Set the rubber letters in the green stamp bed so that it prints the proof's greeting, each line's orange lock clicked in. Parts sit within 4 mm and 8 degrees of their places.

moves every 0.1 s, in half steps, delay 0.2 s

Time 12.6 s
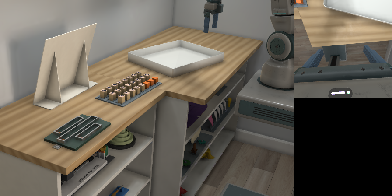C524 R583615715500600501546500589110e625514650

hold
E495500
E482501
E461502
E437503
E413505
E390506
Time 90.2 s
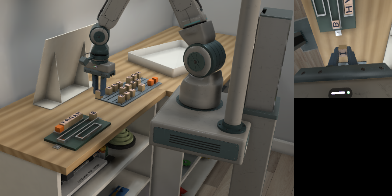C524 R464655597499600501412499548021e513524597

R482528447
R490528472
R497518490
hold
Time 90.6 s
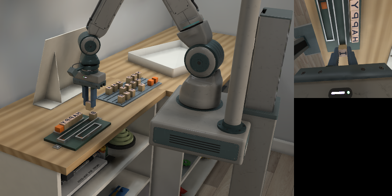C524 R458659580500600500411500546021e505527589

hold
R501500502
hold
R501500502501498502500
R504502502
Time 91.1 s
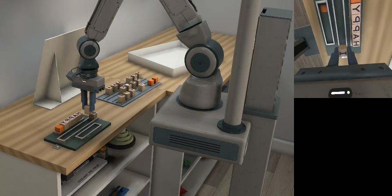C524 R457661578500600500411500546021e503528589

R504506502498498501500
R501514502
R500524503
R501530502
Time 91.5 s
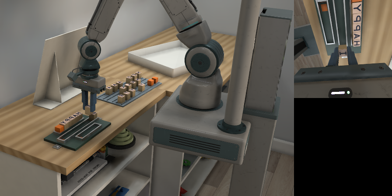C524 R458662579499600500411499545021e503528589

R501530502
R503528503
R501522504
R501516502
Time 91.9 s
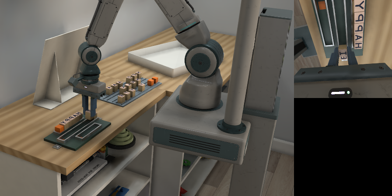C524 R458668579499600500411499545021e498531589

R501510502
hold
hold
R501502502500500500513
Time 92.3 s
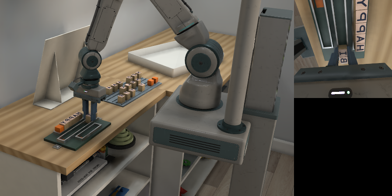C524 R458671579499600499411499545021e496533589

hold
hold
hold
R499486498
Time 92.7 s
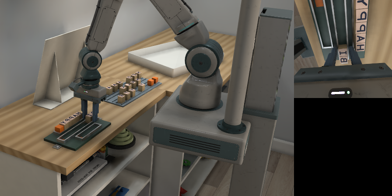C524 R458672580499600499411499545034e496533589

R500460500
R508440516
R524434545500502500500
R540446576500504500500
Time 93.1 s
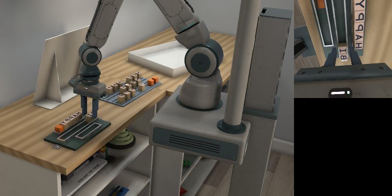C524 R458666580498600500411499545034e498531589

R549468597500504500500
R554486606500504497500
R557496609502504499500
R557502609502504499500
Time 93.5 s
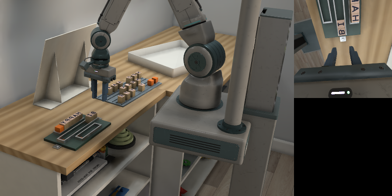C524 R467657596498600500412499547034e513524596

R555504607500504500500
R551512598500504500500
R542522582502504499500
R530530558
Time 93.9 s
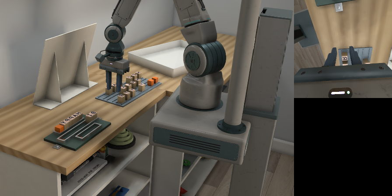C524 R479657619499600500413499550034e522523606

R517534533
R509528514
hold
R500502500
